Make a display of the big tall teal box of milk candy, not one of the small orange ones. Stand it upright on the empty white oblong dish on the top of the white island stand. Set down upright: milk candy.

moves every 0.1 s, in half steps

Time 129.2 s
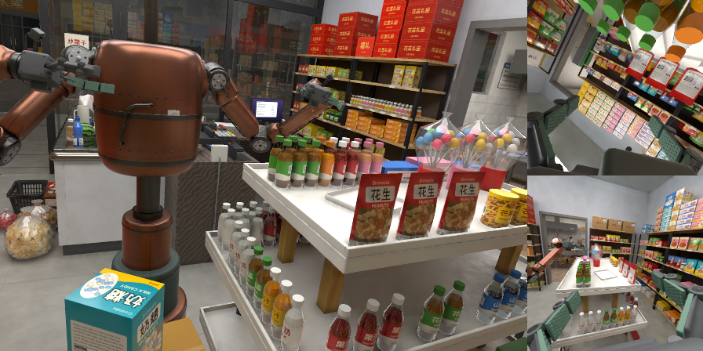C517 R402521479599507513515466407138e301582514 L556524571501508400597524503138e504584664

R500500500500500500460 L500500500500500500460
R506502500501500501460 L491492495499502504460
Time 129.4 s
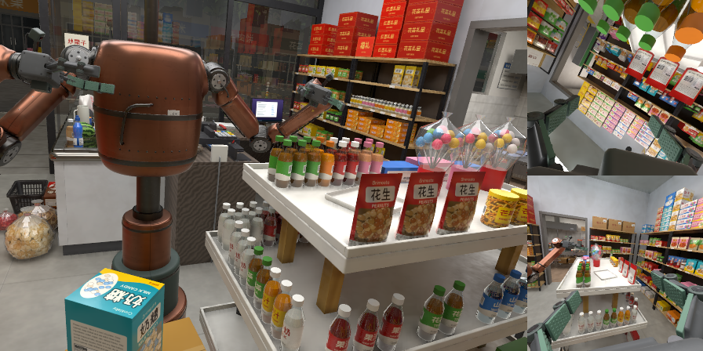C517 R403521479599507513515466407136e301582514 L556524571501508400597524503135e504584664

R516506498507498504460 L479480488496508510460
R528512497511498508460 L463462475492514520460
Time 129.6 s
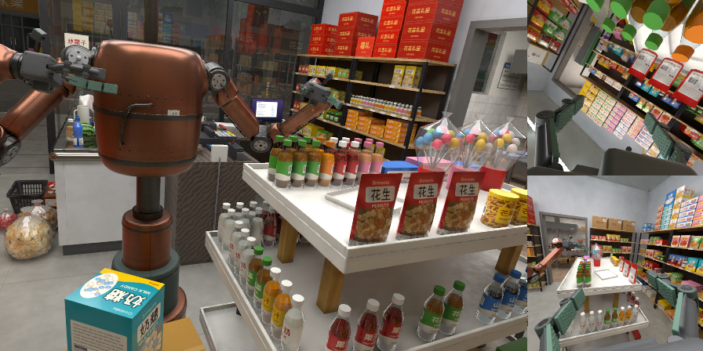C517 R404522479599508514516468407121e302582513 L553521570498507400596528500120e505583663

R538518492516498510460 L451448467488518527460
R544522492519500512463 L446440464487520534465
